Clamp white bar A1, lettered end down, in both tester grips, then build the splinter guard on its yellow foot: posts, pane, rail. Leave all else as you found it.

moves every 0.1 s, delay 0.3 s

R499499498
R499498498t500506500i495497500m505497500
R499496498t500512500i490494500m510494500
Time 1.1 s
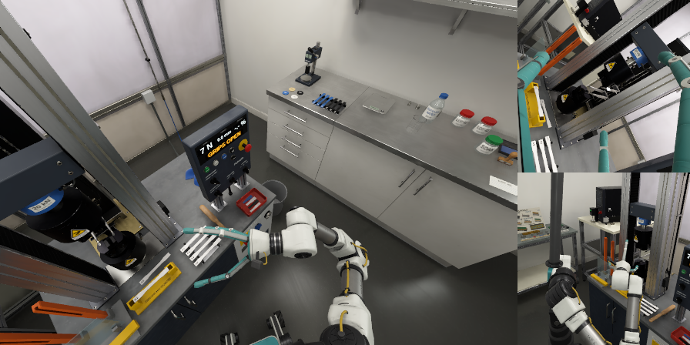C552 R459650296400507496494459591175t500404700i583548700m417548700e591709308 E481552

R499495498t500512500i490494500m510494500
Rt500511500i491495500m509495500
Rt500511500i490495500m510495500
Rt500511500i491495500m509495500
Rt500511500i491495500m509495500
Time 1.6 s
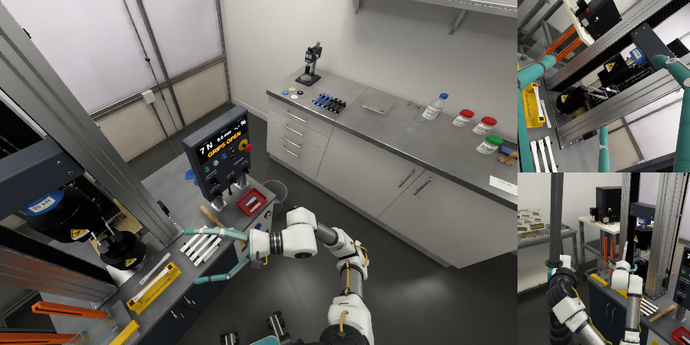C552 R459649296400507496494459591154t500417700i572541700m428541700e591708309 E481552

Rt500511500i491494500m509494500
Rt500511500i491494500m509494500
Rt500511500i490494500m510494500
R498498498t500511500i490495500m510495500
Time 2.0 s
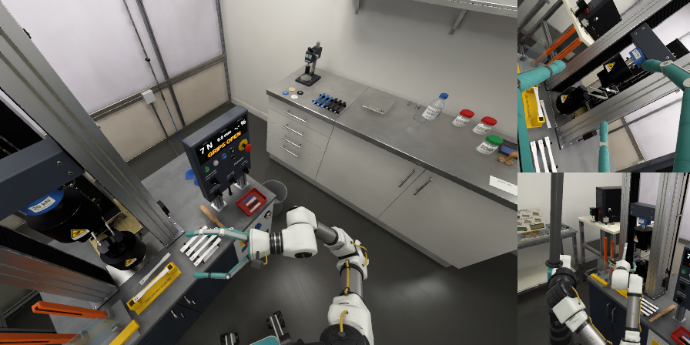C552 R459649296400507496494459591125t500432700i560535700m440535700e591708309 E481552

R498498497t500511500i490495500m510495500
Rt500512500i490494500m510494500
Rt500512500i490494500m510494500
Rt500512500i490494500m510494500
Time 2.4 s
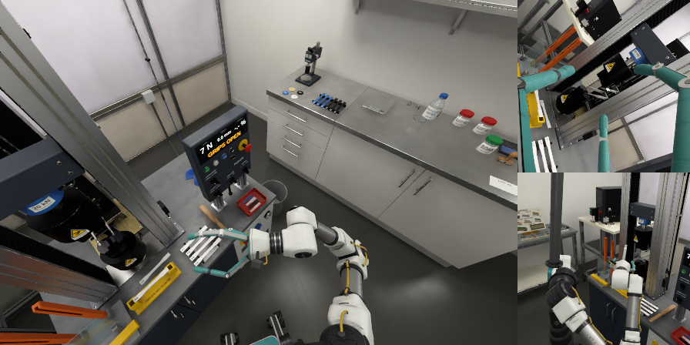C552 R459648296400507496494459591096t500447700i547527700m453527700e591708309 E481552

Rt500512500i489494500m511494500
Rt500513500i489494500m511494500
Rt500512500i489494500m511494500
R499497498t500506500i490494500m510494500
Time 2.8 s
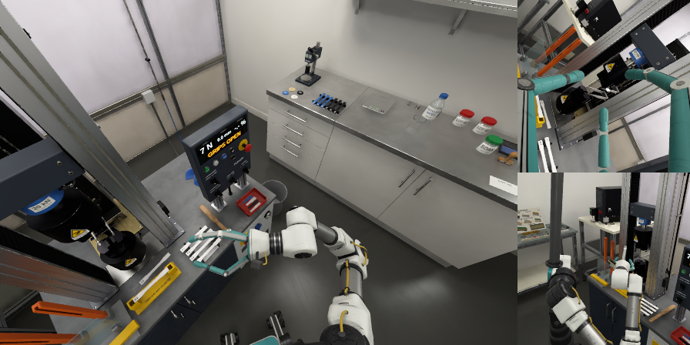C552 R459648296400507496494459591065t500463700i535520700m465520700e591708309 E481552

R499492497t500503500i495497500m505497500e504494496
R499485497501500500500t500504499i497498499m503498499e505486494
R499477496t500501500i499499500m501499500e507478491
R499472496e507472491
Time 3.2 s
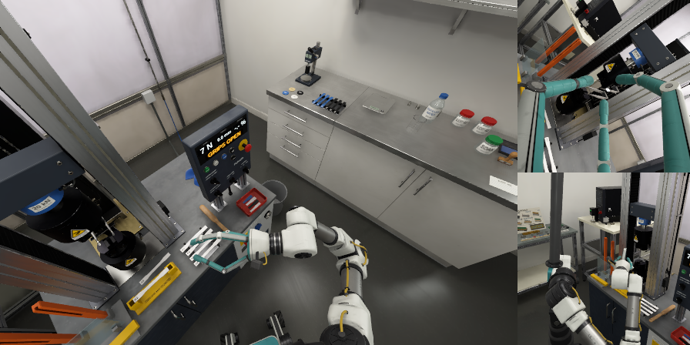C552 R459648296400507496494459591036t500476700i521512700m479512700e590707310 E481552

R499467497e505468493
R499465498e504467494
R499467499e504469493
R499469499e505472492
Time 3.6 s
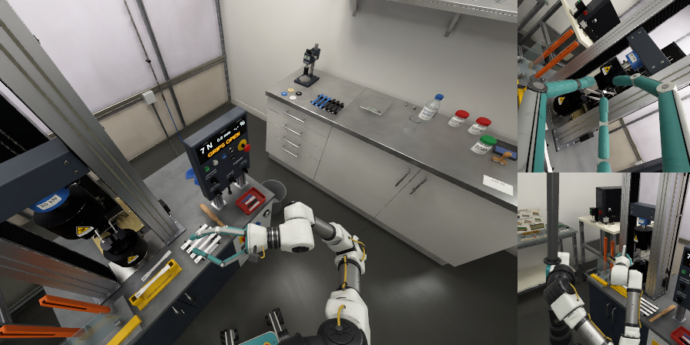C552 R457648301400506496494458591032t500477700i520511700m480511700e589705315 E481552

R499471499e505473491
R499471499e505473491
R499472499e505473491
R498472498e505473492
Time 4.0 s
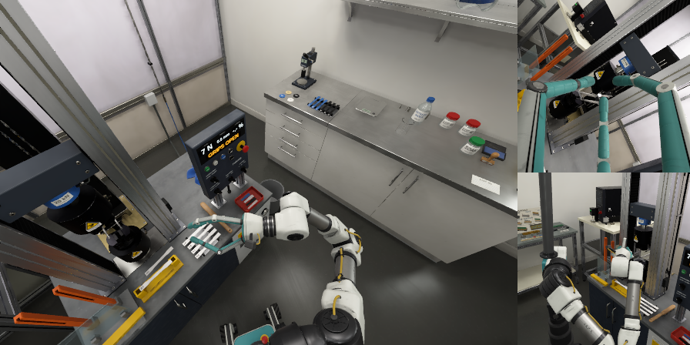C552 R454646309400507496494458591032t500477700i519511700m480511700e587704321 E481552

R498472499e505473493
R498472499e504473493
R499471499e504473494
R499472499e504474494
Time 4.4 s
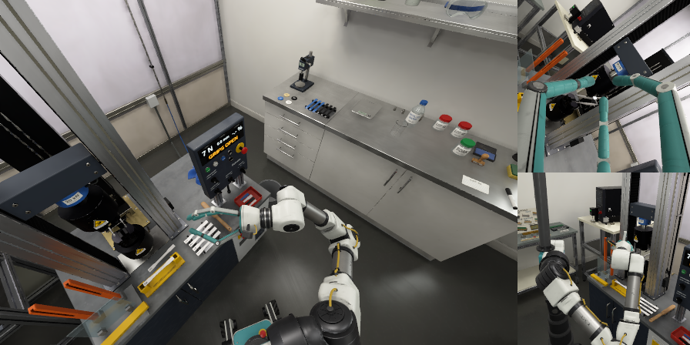C552 R452647315400507496494458591032t500477700i519511700m480511700e585704325 E481552

R499473499e504475494
R499474499e504475494
R499474499e505475494
R499475498e505475494
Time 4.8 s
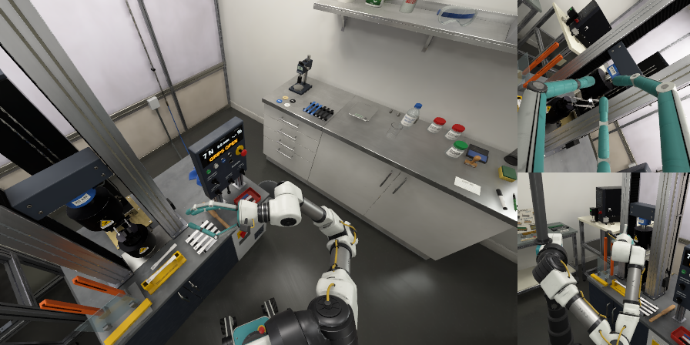C552 R450647319400507496494458591032t500477700i519511700m480511700e584703328 E481552

R498479498e506478492
R498485498499500500500e506484492
Re505492494
R499497499
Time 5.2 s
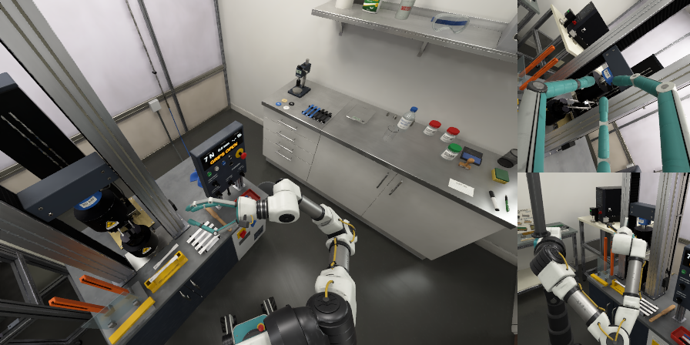C552 R449647322400507496494458591032t500477700i519511700m480511700e584704329 E481552

hold
hold
hold
hold
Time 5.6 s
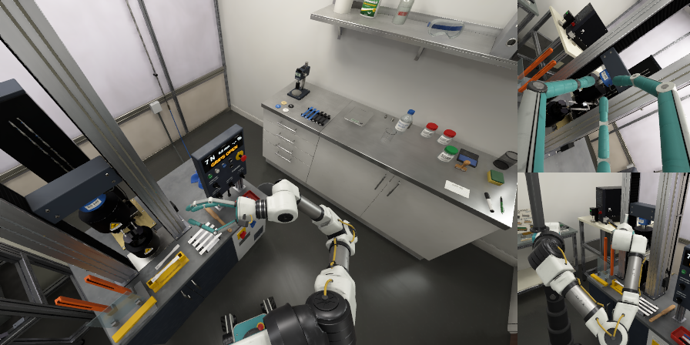C552 R449649323400507496494459591032t500477700i519511700m480511700e584706329 E481552

B499503505
B497509516
B494516530
B490524544
B487531556
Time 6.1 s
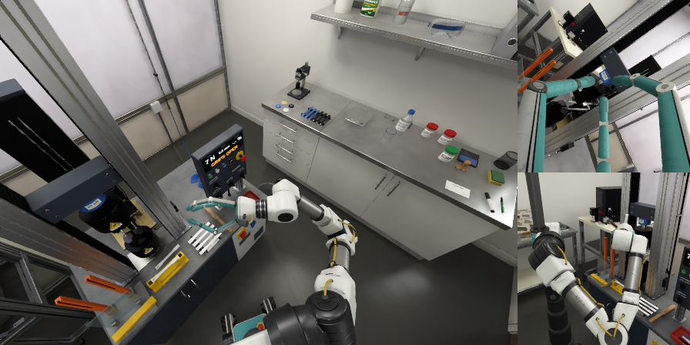C552 R449649323400506496494459591032t500477700i519511700m480511700e581705329 E481552

B485536566
B484538572
B483539575
B483539575
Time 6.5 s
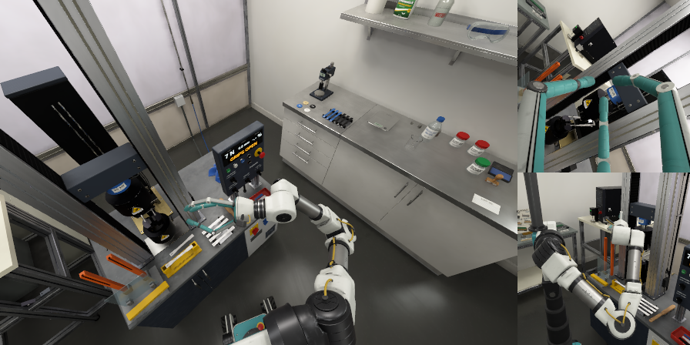C552 R446649322400506496494459591032t500477700i519511700m480511700e575705329 E481552

B483537573
B484534567
B487530557
B490525546
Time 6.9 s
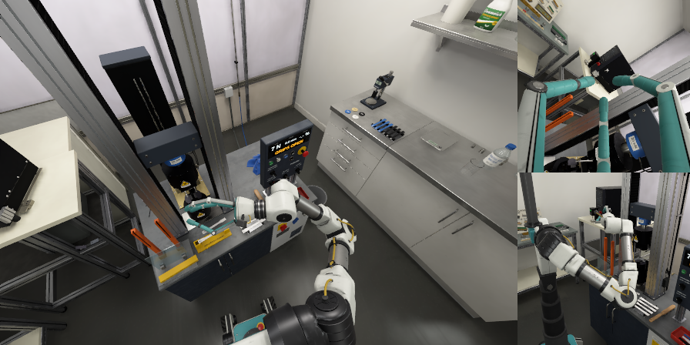C552 R448649322400507496494459591032t500477700i519511700m480511700e580705330 E481552

B493518533
B496509518
hold
hold
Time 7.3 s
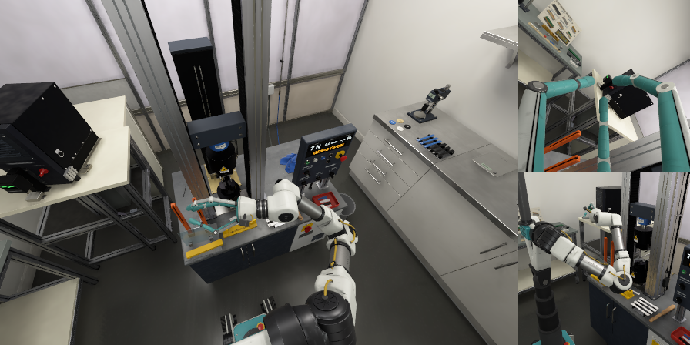C552 R450649323400507496494459591032t500477700i520511700m480511700e586706329 E481552

hold
hold
hold
hold
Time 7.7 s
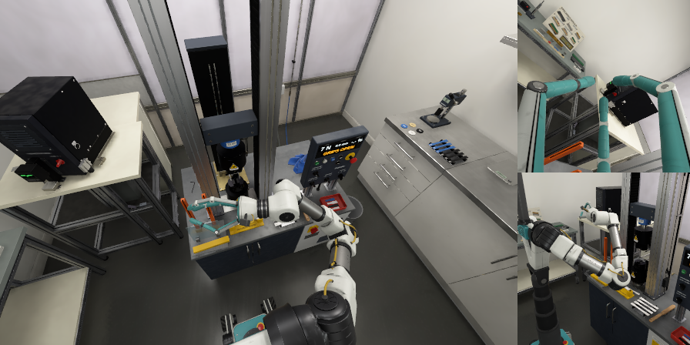C552 R450649323400506496494459591032t500477700i520511700m480511700e587706328 E481552

hold
hold
hold
hold
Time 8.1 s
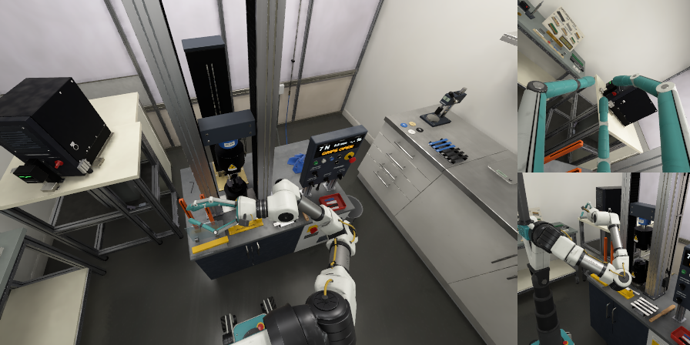C552 R449649323400506496494459591032t500477700i520511700m480511700e584705329 E481552

E503505
E511516
E517524
E515521
hold
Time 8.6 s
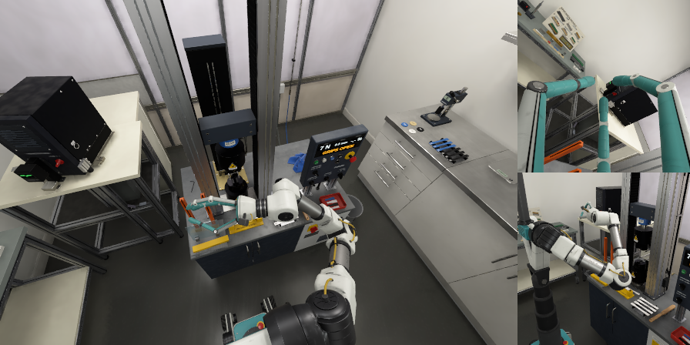C553 R450648324400506497495459591032t500477700i520511700m480511700e586705328 E482553

hold
hold
hold
hold
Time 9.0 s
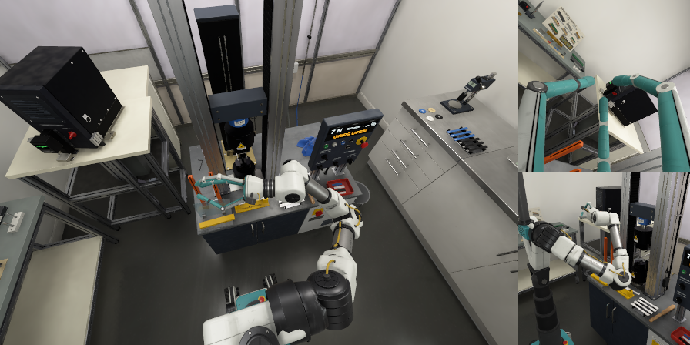C557 R455647327400506503500459591032t500477700i520511700m480511700e591704324 E485557

hold
R500505500497501500500
R502513501493501501500
R505525504486502502500
R508536507480503504500
R512546513474505506500
R516550519470507508500
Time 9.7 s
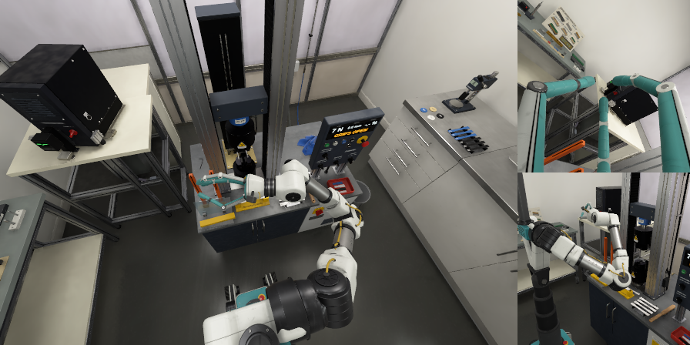C557 R456649328400506503501463593032t500477700i520511700m481511700e593706321 E485557

R521548528469509510500
R524541536470511512500
R528531544473514514500
R531522549475516515500
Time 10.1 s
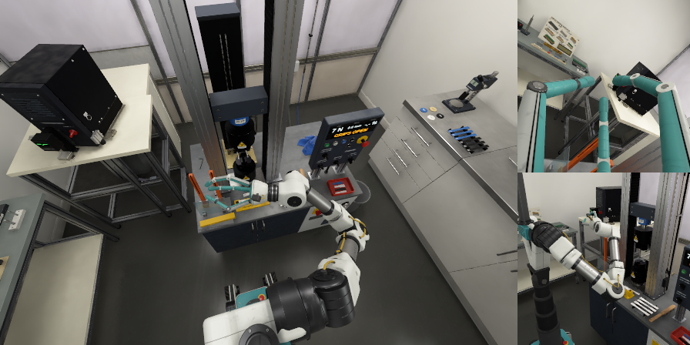C557 R460664334400501507507492599032t500477700i519511700m480511700e600718304 E485557

R534515552478517516500
R537510553480517517500
R539507553483518518500
R541505551484518519500
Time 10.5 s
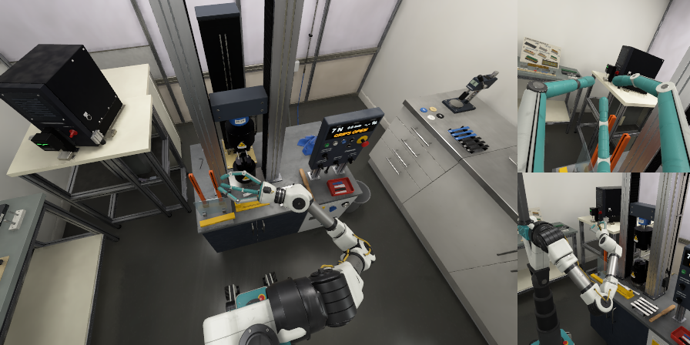C557 R470673350403491523520526595032t500477700i519511700m480511700e603726288 E485557

R542504549486518519500
R544503547487518520500
R546503545487518520500
R548504543488518520500
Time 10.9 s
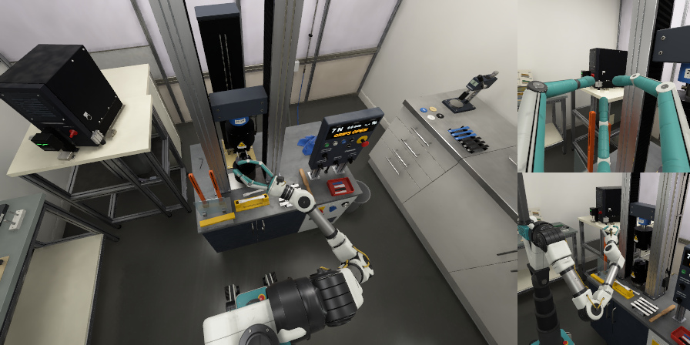C557 R483675369413479544530549582032t500477700i519511700m480511700e598734278 E485557

R550506540488518520500
R551508538488519521500
R552511536488519521500
R553513533488518521500
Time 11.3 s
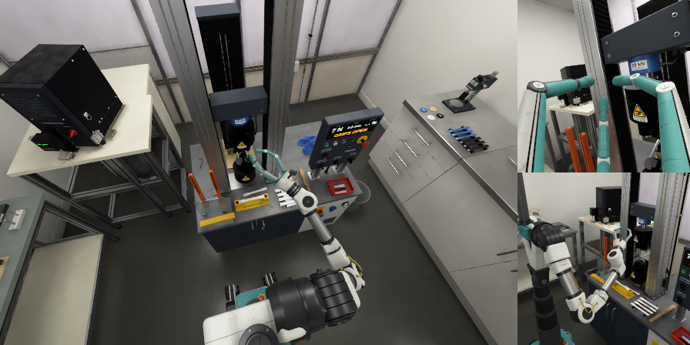C557 R500676386429469564531567567032t500477700i519511700m480511700e590740271 E485557

R554517530488518521500
R553521526488518522500
R551528523487517521500
R546534519486517520500
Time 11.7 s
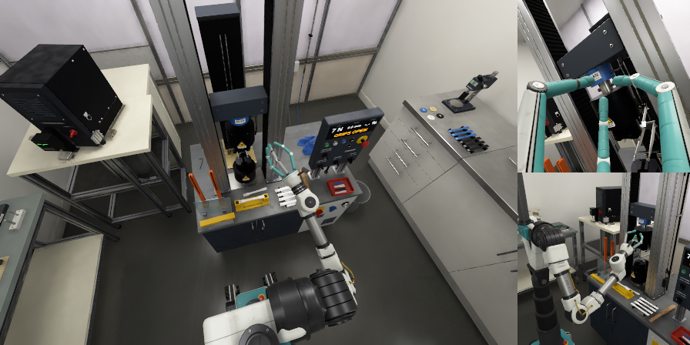C557 R519680400452466581525583550032t500477700i519511700m480511700e583745267 E485557

R539541515484515518500e504500491
R531548510483513516500e511497492
R518554504481510513500e519493492
R507559499480507509500
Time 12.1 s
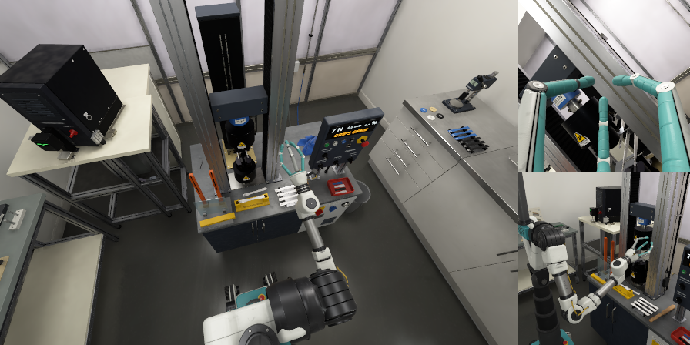C557 R537690409476471592512594533032t500477700i519511700m480511700e580746263 E485557

R495560493479504507500
R486560488479501505500
R479558482480499502500
R474556476481497498500e522489495
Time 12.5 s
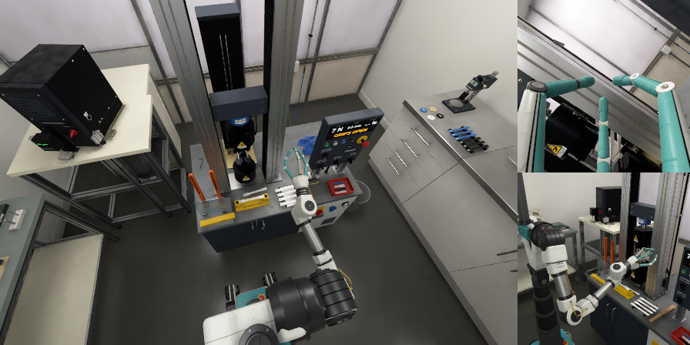C557 R544709411489488599501599512032t500477700i519511700m480511700e586744261 E485557

R470551471483494493500e524488496
R467548467485491488500e527485498
R464543463487488482500e532480503
R462540461488485478500e534477509
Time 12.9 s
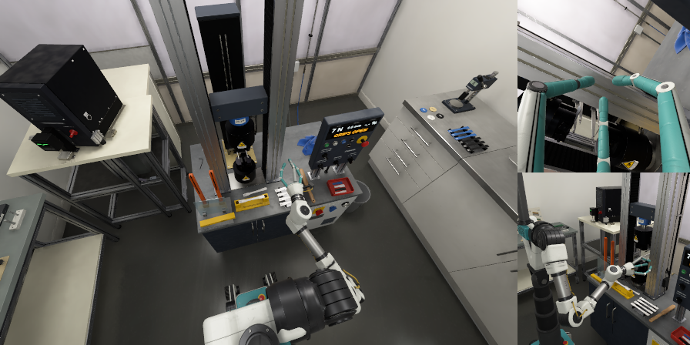C557 R538730406488510599500599490032t500477700i519511700m480511700e593741259 E485557

R461538459489483475500
R461538458490482474500
R460538458490482474500
R460538459490482474500
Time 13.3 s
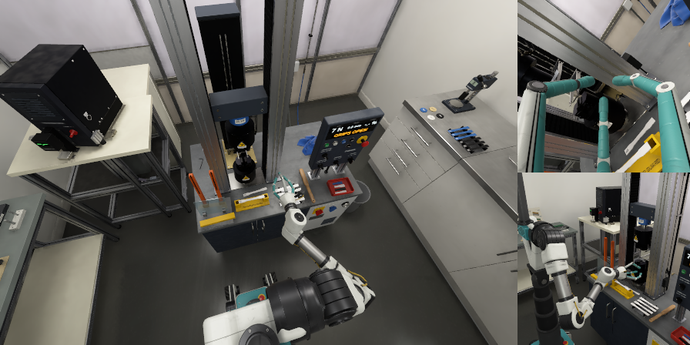C557 R525746394479528594522595477032t500477700i519511700m480511700e602735261 E485557

R460537459490482473500e502493526
R460536460490483474500
R463533463491484476500
R467529467492486479500
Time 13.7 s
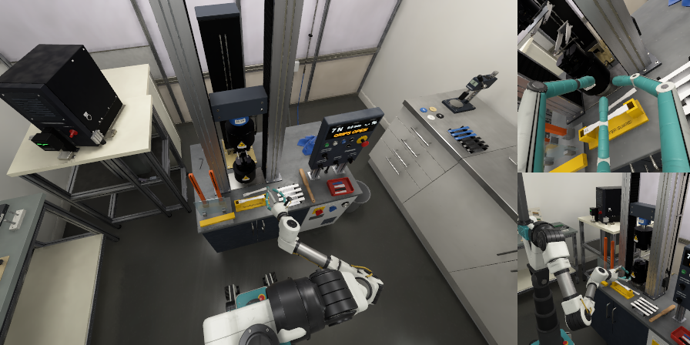C557 R512760380472545585553581475032t500477700i519511700m480511700e606730269 E485557

R475522475494489484500e491500522
R482515482495492489500e496496523
R490508490497495494500e501494518
R495503495e503495510
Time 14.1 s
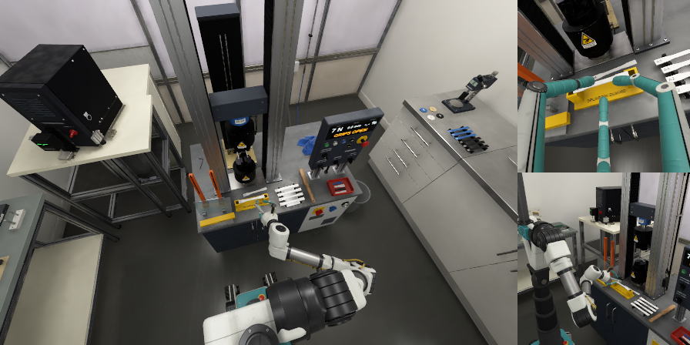C557 R501772367472560575577561480032t500477700i519511700m480511700e601732275 E485557

hold
hold
hold
R499501500501501502500
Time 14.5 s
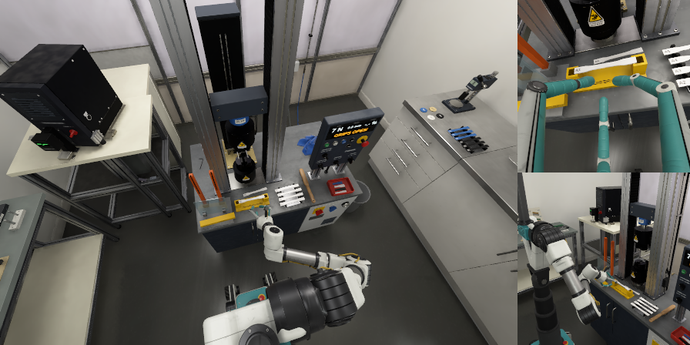C557 R498776364473564572582554483032t500477700i519511700m480511700e601731280 E485557

R499504501502502504500
R498508504504505509500
R497511506505507514500
R496514508507508517500
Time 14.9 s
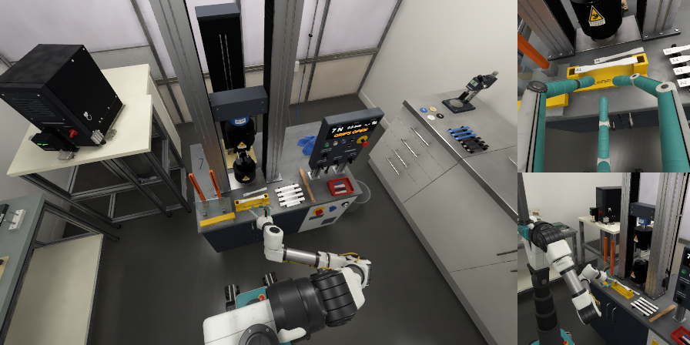C557 R497776364472563572581556482032t500477700i519511700m480511700e601732279 E485557

R496516508508509519500
R496518509508509520500
R496519508508509521500
R495519509508509520500
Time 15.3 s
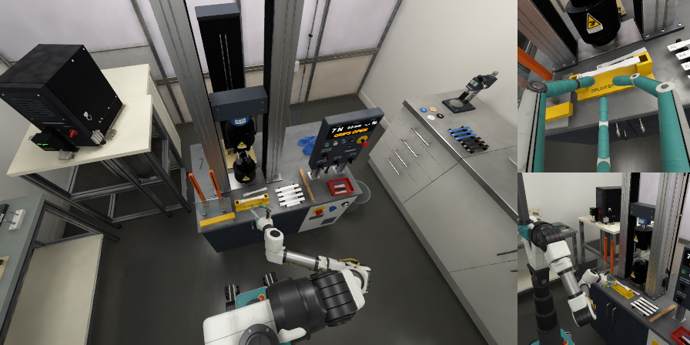C557 R496780367469553579568570480032t500477700i519511700m481511700e599735272 E485557

R495519508508509520500
R495519509508509520500
R495520508508509520500
R495520509507509520500
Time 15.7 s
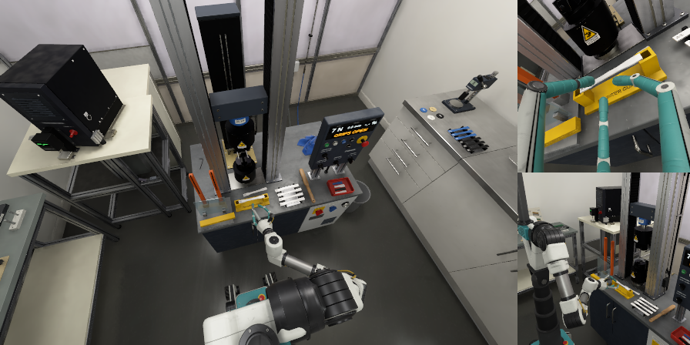C557 R495785371467538586548586480032t500477700i519511700m480511700e592741261 E485557

R494520509507509521500
R494518509507509520500
R493516509507508519500
R494511506506506515500
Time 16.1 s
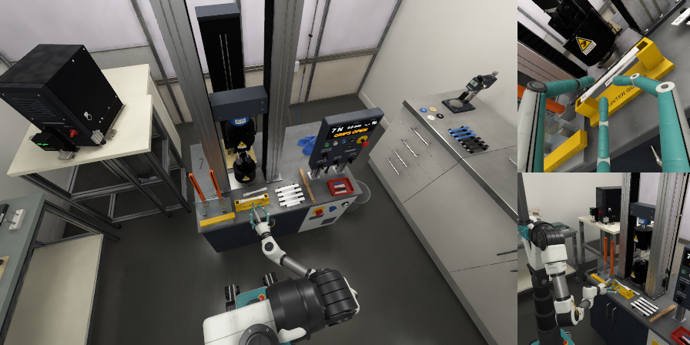C557 R494791375470524592525595484032t500477700i519511700m480511700e583745258 E485557

R496507505504505511500
hold
R499501501501501503500
hold
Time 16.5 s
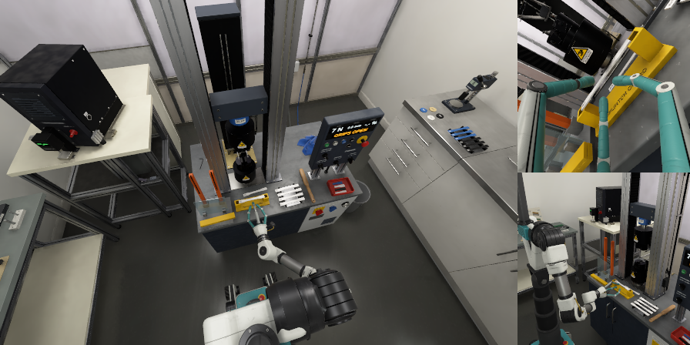C557 R492795378474512596506599489032t500477700i519511700m480511700e577747263 E485557

hold
hold
hold
R499499501
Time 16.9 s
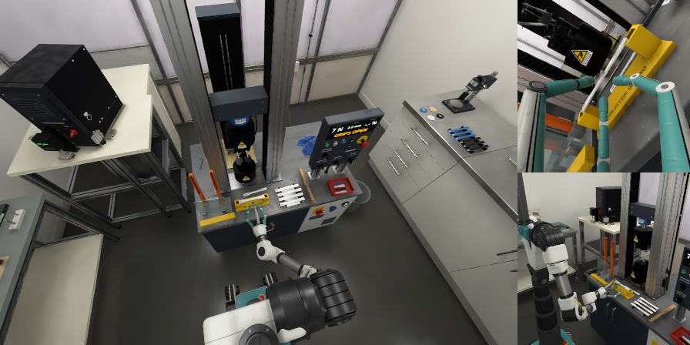C557 R492796378474511596503599490032t500477700i519511700m480511700e577747264 E485557

R498499504
R496500510
R495500515
R494500519
R494500519
R495500516
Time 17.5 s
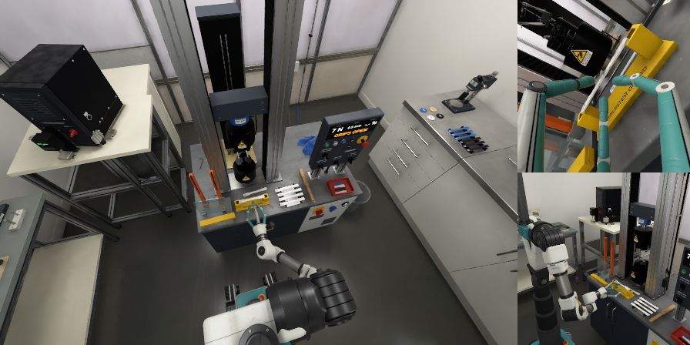C557 R492796380474511596503599490032t500477700i519511700m480511700e575748266 E485557

R496500511
R498500506
hold
hold
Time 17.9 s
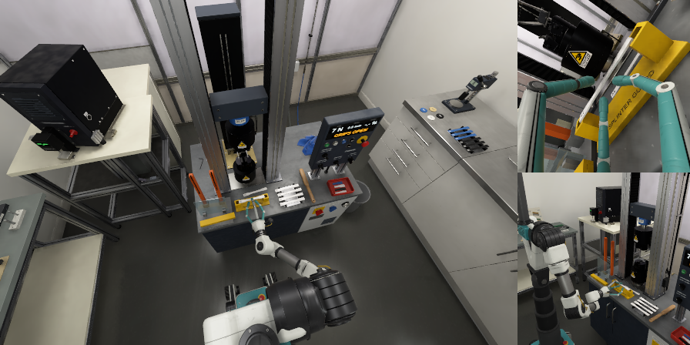C557 R490796386474510596503599490032t500477700i519511700m480511700e572748270 E485557

Rt500504500i497498500m503498500
Rt500506500i495497500m505497500
Rt500506500i495497500m505497500
Rt500506500i495497500m505497500
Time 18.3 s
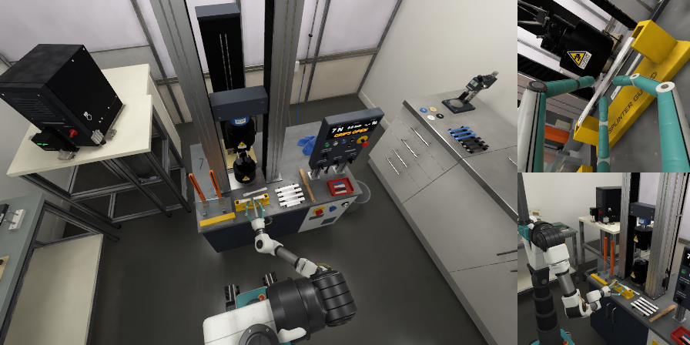C557 R490797388474511596503599490032t500477700i519511700m481511700e572748271 E485557

Rt500506500i495497500m505497500
Rt500506500i495497500m505497500
Rt500506500i495497500m505497500
Rt500502500i495497500m505497500
